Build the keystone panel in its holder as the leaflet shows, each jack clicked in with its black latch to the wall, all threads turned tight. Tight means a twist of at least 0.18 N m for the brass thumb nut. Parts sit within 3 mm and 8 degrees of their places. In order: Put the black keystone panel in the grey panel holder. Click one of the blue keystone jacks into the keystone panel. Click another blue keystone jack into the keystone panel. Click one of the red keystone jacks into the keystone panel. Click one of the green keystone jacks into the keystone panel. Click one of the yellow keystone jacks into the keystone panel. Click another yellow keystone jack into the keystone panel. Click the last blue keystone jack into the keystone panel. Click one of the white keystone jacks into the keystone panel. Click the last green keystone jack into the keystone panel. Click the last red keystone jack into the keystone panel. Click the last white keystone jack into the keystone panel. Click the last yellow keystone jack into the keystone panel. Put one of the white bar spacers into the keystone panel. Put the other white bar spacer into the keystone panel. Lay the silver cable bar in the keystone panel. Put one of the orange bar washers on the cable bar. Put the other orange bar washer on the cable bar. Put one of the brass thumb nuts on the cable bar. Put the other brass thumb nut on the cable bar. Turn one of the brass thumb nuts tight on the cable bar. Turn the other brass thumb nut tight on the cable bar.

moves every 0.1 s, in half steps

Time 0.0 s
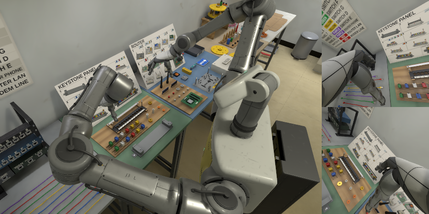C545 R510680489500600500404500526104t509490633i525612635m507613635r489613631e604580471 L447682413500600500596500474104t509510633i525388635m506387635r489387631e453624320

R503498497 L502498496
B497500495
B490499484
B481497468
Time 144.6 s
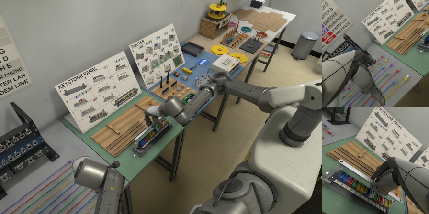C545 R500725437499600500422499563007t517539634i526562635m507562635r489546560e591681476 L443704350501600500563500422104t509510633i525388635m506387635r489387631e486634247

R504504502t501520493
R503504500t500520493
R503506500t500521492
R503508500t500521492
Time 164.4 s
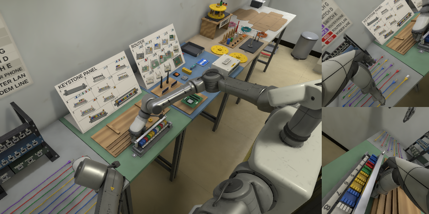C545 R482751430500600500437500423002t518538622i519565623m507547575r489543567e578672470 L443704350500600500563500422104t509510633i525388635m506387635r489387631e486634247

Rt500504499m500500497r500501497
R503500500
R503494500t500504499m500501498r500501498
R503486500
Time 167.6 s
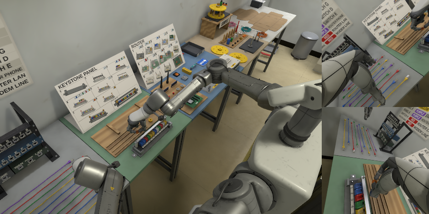C545 R482724423500600501402500481002t518538622i519565623m507548572r489545564e582662476 L443704350501600500563500422104t509510633i525388635m506387635r489387631e486634247

R502498493500524500500
R502498493500524500500
R503498492500524500500
R503500492500524500500
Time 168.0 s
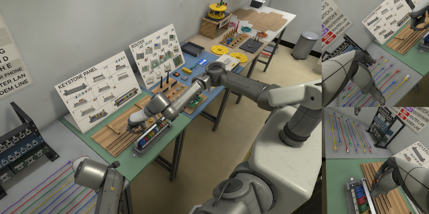C545 R482724421500600500400500499002t518538622i519565623m507548572r489545564e580666474 L443704350501600500563500422104t509510633i525388635m506387635r489387631e486634247

R502500490501522501500
R502498490501522501500
R502498493500524500500e485506486
R502498493500524500500
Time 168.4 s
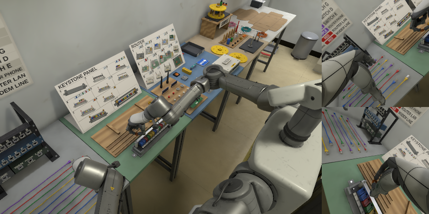C545 R481724420500600500401500516002t518538622i519565623m507548572r489545564e578668472 L443703350501600500563500422104t509510633i525388635m506387635r489387631e486634247

R502498490500522500500
R502498490500522500500
R502498490501524501500
R503498492501524501500
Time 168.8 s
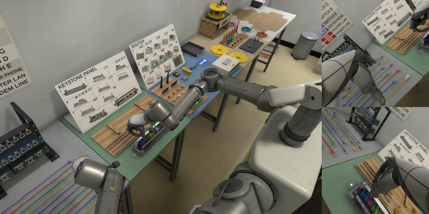C545 R481724418500600500405500532002t518538622i519565623m507548572r489545564e575670468 L443704350501600500563500422104t509510633i525388635m506387635r489387631e486634247

R503498492500524500500t500503499i501495498m500500499r500501500
R502498493500524500500
R502500493501524499500
R502500490501522499500
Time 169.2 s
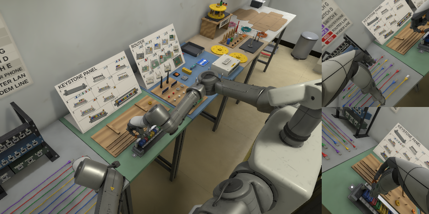C545 R481724416500600500412500548003t518538622i519565623m507548571r489545564e571673465 L443704350501600500563500422104t509510633i525388635m506387635r489387631e486634247

R502498490500522500500e479502479
R502498493500522500500
R503498497500514500500
hold
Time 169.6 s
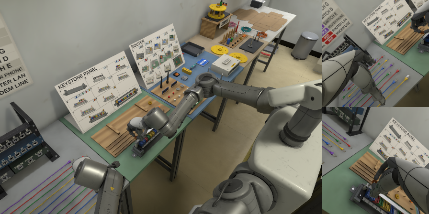C545 R481724415500600500419500559003t518538622i519565623m507548571r489545564e568673461 L443704350501600500563500422104t509510633i525388635m506387635r489387631e486634247

hold
R503502497501506501500
R503506495501512501500
R502512496500510500500
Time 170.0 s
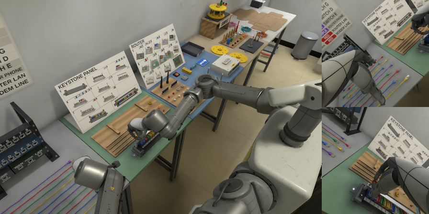C545 R481725414500600500422500563003t518538622i519565623m507548571r489545564e567675460 L443704350500600500563500422104t509510633i525388635m506387635r489387631e486634247

R501514499
R503510500
hold
hold
hold
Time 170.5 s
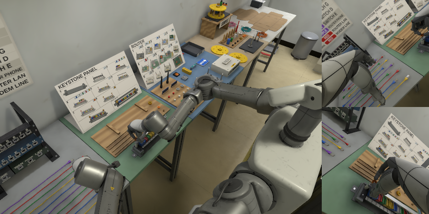C545 R481727414500600500423500563003t518538622i519565623m507548571r489545564e567676459 L443704350501600500563500422104t509510633i525388635m506387635r489387631e486634247

R504496496505502506500
R505498493508502512500
hold
R503500500503502503500
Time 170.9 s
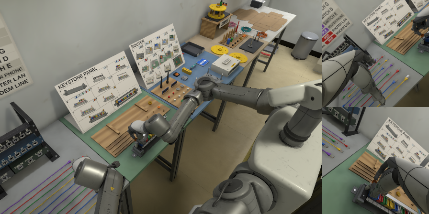C545 R481727413495600504423494564003t518538622i519565623m507548571r489545564e567677459 L443704350501600500563500422104t509510633i525388635m506387635r489387631e486634247

hold
hold
hold
R506500500499498501500
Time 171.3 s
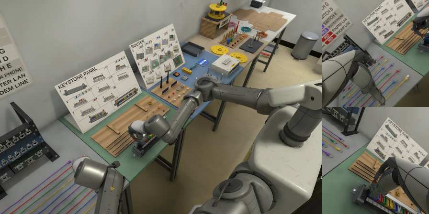C545 R481727413495600504424494564003t518538622i519565623m507548571r489545564e567677458 L443704350501600500563500422104t509510633i525388635m506387635r489387631e486634247

R506502500
R504504502
R503504500501500501500
R503504500
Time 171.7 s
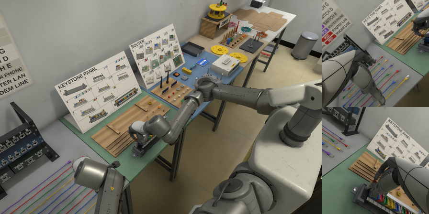C545 R481728414494600504423493564003t518538622i519565623m507548571r489545564e568678459 L443704350501600500563500422104t509510633i525388635m506387635r489387631e486634247

R503504500
hold
hold
hold
hold
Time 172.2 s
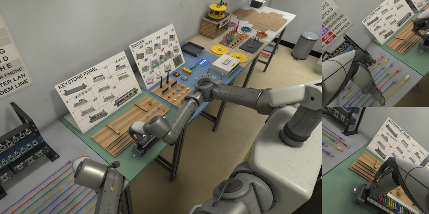C545 R481729414494600504423493564003t518538622i519565623m507548571r489545564e568679459 L443704350501600500563500422104t509510633i525388635m506387635r489387631e486634247

R503504500
R503508500
R503510500
R503508500
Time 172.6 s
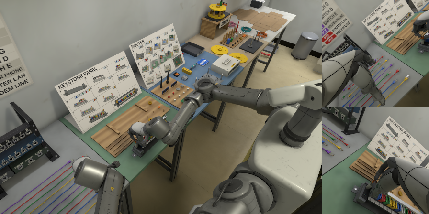C545 R481731414494600504423493564003t518538622i519565623m507548571r489545564e568680458 L443704350501600500563500422104t509510633i525388635m506387635r489387631e486634247

R504504499
R504500499e497494500
hold
hold
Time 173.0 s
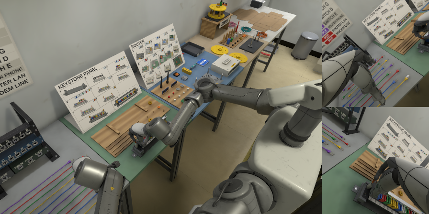C545 R481732413494600504423493564003t518538622i519565623m507548571r489545564e568679458 L443704350501600500563500422104t509510633i525388635m506387635r489387631e486634247

R503498500500498500500t501503499i500497498
R503500500t500501500i500499500
R503500500500498500500t500499500i500501500
R503498500
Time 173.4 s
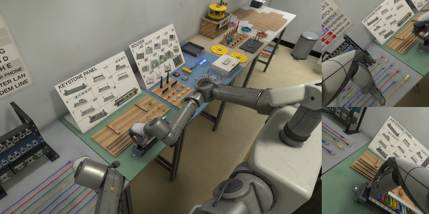C545 R481732413494600504422493563003t517537622i519565623m507548571r489545564e568679458 L443704350501600500563500422104t509510633i525388635m506387635r489387631e486634247

Rt500498500i500501500
R503494500500498500500t499495500i499504500m500499504r500499503
R503488500t499493500i499507500m500499506r500499505
R503480500i499505500m500500506r500499505
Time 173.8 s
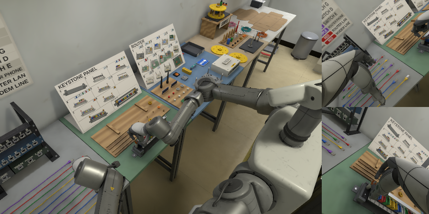C545 R481730413494600504422493562011t517532622i518571623m507547576r489544567e568678459 L443704350501600500563500422104t509510633i525388635m506387635r489387631e486634247

R503472500m500500505r500499504
R503466500r500499503
R503470500
R503480500
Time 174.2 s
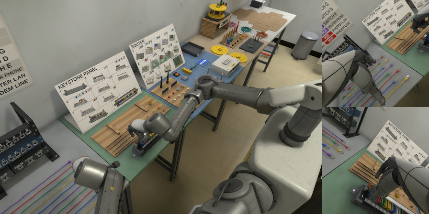C545 R481725413494600504422493562013t516530622i518572623m507547580r489543571e568676460 L443704350501600500563500422104t509510633i525388635m506387635r489387631e486634247

R503490500
hold
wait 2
Rt500499501i499502502m500500501
Rt498493506i499511508m499501512
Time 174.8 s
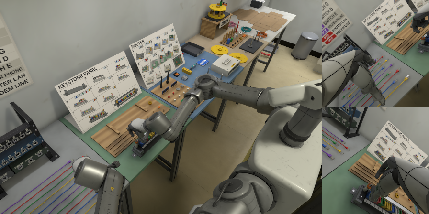C545 R481724413494600504422493562015t516529623i517573625m507547581r489543571e567675460 L443704350501600500563500422104t509510633i525388635m506387635r489387631e486634247

Rt495479512i500524512m498511534
Rt494467510i504532509m498541550
Rt495470503i507524503m498563540
Rt497482498i507514499m502548518
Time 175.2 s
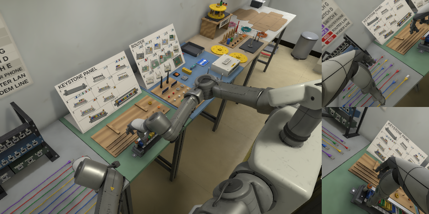C545 R481724413494600504422493562090t510496634i522608636m504596635r489543571e567675460 L443704350501600500563500422104t509510633i525388635m506387635r489387631e486634247

Rt499491498i505506499m503528503
hold
hold
hold
R508498512t501506501i500497501m500497500
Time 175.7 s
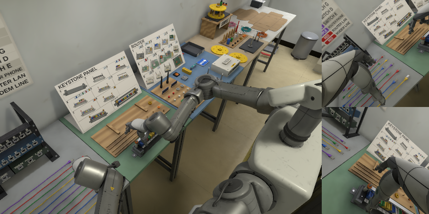C545 R481724413494600504422493562104t509490633i526612635m507612636r489543571e567675460 L443704350501600500563500422104t509510633i525388635m506387635r489387631e486634247

R512498529t501509501i500493501m500493500
R521498551t502511500i500490500m500490499e530492534
R527500570t502510500i500491500m500489500e543488545
R532502581t502510500i500492499m500489500e551490548
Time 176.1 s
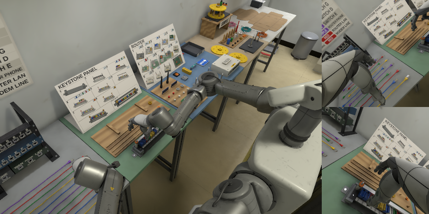C545 R484724423494600504422493562083t511502634i526601636m507602635r489543571e574674466 L443704350501600500563500422104t509510633i525388635m506387635r489387631e486634247

R533506583499500499500t502510500i500491499m500489500e557498546
R533510583t502511500i500490500m500489500e557498543
R530512583499502499500t502511500i500490500m500490500e556496539
R530512583499502499500t502510500i500489500m500490500e556494536
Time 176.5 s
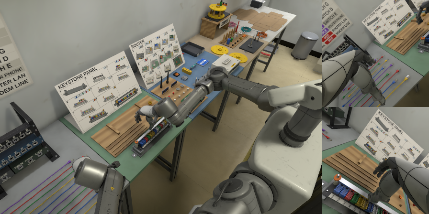C545 R491727440495600503422494562057t513515634i526589635m507588635r489543571e586673476 L443704350501600500563500422104t509510633i525388635m506387635r489387631e486634247

R532512581t501509500i500489500m500489500e556494533
R532512581499500499500t501509500i500489500m500489500e553492530
R532512581497500497500t501508500i500490500m500495500
R532512581t500502500i500495500m500495500
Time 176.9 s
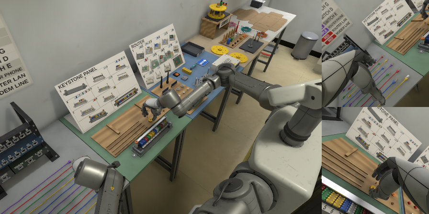C545 R497730457497600502422496563033t515526634i526575635m507575635r489543571e598671482 L443704350501600500563500422104t509510633i525388635m506387635r489387631e486634247

R530512583t500502500i500497500
R532514584499502499500m500498500
R533514583t500505499i500497499m500498499r500500498e543486518
R532512581500500497500t500501500i500499500m500499500r500500501
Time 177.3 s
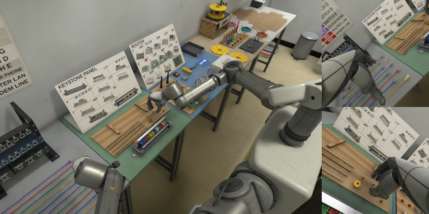C545 R503733475498600501422498563028t515528634i526572635m507573635r489543571e609670487 L443704350501600500563500422104t509510633i525388635m506387635r489387631e486634247

R529512578500500497500t500501500i500499500m500499500r500500501
R527514570t500503500i500498500m500498500r500501498
R525518558t499500500i499500500m500499500r500501500
R517526538500500500500i500501500m500501500r500500501
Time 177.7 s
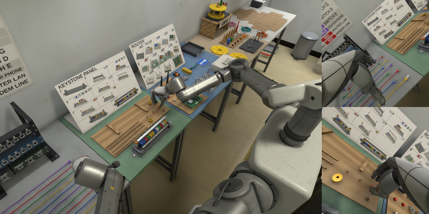C545 R509736489500600501422499563024t515531634i525570635m507571635r489544570e616669489 L443703350500600500563500422104t509510633i525388635m506387635r489387631e486634247

R510528523
R505524509
R503516503
R503506500
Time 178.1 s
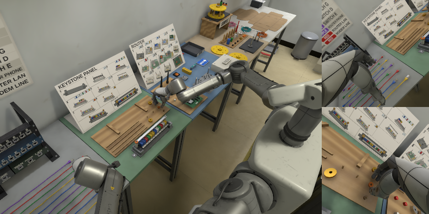C545 R510741493500600501422500563027t515529634i526572635m507572635r489544572e617671488 L443704350501600500563500422104t509510633i525388635m506387635r489387631e486634247

R503500500500500500500
hold
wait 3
R503498497
hold
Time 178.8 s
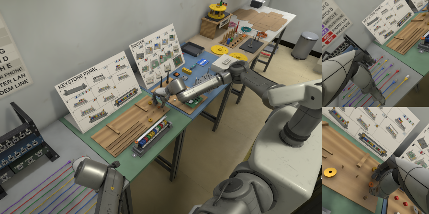C545 R510742493500600501422500563027t515529634i526572635m507572635r489544572e617672488 L443704350501600500563500422104t509510633i525388635m506387635r489387631e486634247

R501498499
hold
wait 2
R503510500t500503500i500497500m500497500
R503520500t501504500i500496500m500495500e492506497
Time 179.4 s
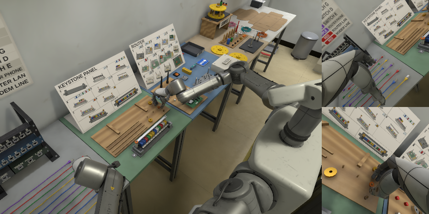C545 R510743493500600501422500563024t515530634i526570635m507571635r489544572e617672488 L443704350500600500563500422104t509510633i525388635m506387635r489387631e486634247

R503520500i500496500e492506497
R501510501t501503500i500496500m500495500e492506497
Rt500503500i500496500m500495500
Ri500496500m500495500
